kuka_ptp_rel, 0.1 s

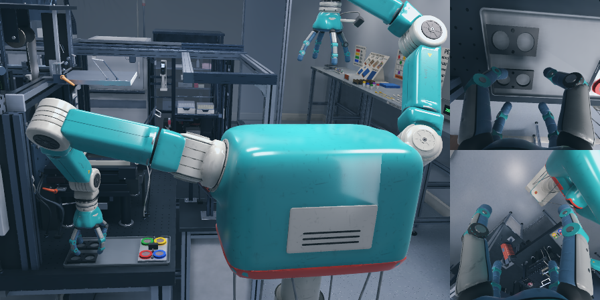R joints 142 52 -82 76 140 -116 -24, 330 -131 617, 0 0 -100, 0 100 0, 126, tips 0 -73 123, 72 0 123, 0 72 123, -72 0 123. L joints 75 101 -119 107 -86 41 -29, 297 554 52, 0 -1 -100, 71 -70 1, 76, tips 0 47 123, 44 0 123, 0 -43 123, -43 0 123. Torso joints 447. Base. Camera -838 365 740, 93 -17 -32, -17 -99 4

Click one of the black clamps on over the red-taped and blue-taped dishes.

L: PTP_REL {A1 -0.38, A2 -0.08, A3 0.21, A4 -1.36, A5 1.63, A6 0.09, A7 -2.74}
L: GRIP(70.0)
L: SET_thumb({thumb_x 0.0, thumb_y -1.7, thumb_z 0.2})
L: SET_index({index_x 1.8, index_y 0.0, index_z 0.4})
L: SET_middle({middle_x 0.0, middle_y -1.0, middle_z 0.4})
